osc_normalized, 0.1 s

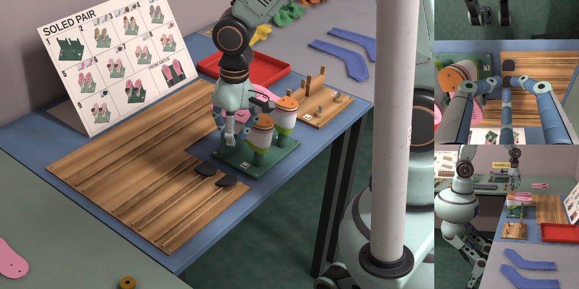R 299 116 142, -1 -1 -100, 50 87 -1, 17, tips 0 -18 146, 14 8 146, -13 8 146. Base. Camera -300 861 849, 52 -60 -61, -75 -66 1

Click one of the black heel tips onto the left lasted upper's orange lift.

[0.027, 0.012, -0.021, -0.008, 0.056, -0.008, 0.45, 0.000, 0.000, 0.000, 0.000, 0.000, 0.000, 0.000, 0.000, 0.000, 0.000, 0.000, 0.000]
